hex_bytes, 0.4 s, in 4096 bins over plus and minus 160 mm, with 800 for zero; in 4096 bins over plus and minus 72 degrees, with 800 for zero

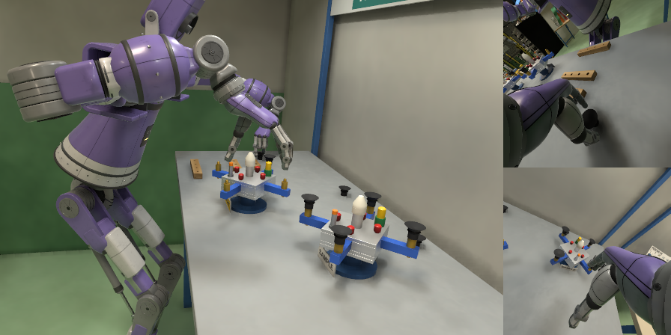R 25 218 734, 0 100 0, 99 0 -13, 96, tips 15 -12 123, 21 106 124, 4 106 125, -13 107 122. L 64 434 1573, 0 100 0, 48 -1 88, 36, tips 15 -12 125, 15 -82 125, 6 -44 74, -10 -40 66. Base. Camera 468, 2 31 95, 100 -6 0

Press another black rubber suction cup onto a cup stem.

8008008008008008000008008008008008008008008008008008008007F98058D9800800800A01800800800800800800800800800800800800800800800
